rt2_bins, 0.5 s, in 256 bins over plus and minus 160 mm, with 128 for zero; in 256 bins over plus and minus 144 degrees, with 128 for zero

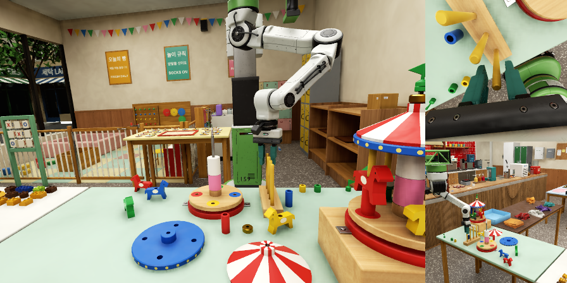R 653 78 135, 0 0 -100, -34 -94 0, 30. Base. Camera 1475 7 382, -97 -15 -20, -15 99 -5

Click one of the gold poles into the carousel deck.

0 128 128 126 128 128 128 254 128 128 128
